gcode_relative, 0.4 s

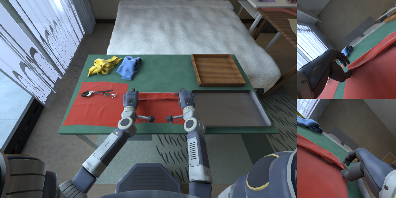R 501 -180 826, 61 0 -79, 79 0 61, 22, tips 15 28 124, 23 65 125, 7 65 125, -10 40 66, -21 39 60. L 501 74 825, 61 0 -79, -79 1 -61, 22, tips 15 -29 124, 24 -65 125, 6 -65 125, -10 -40 66, -21 -40 59. Base. Head 0 57. Camera 70 0 1453, 56 0 -83, 0 -100 0

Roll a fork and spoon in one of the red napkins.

T1 G91 G1 X-14.8 Y0.9 Z4.8 A0.0 B0.0 C0.0 S22.9
T2 G91 G1 X-15.4 Y0.0 Z5.6 A-0.6 B0.0 C0.0 S24.2
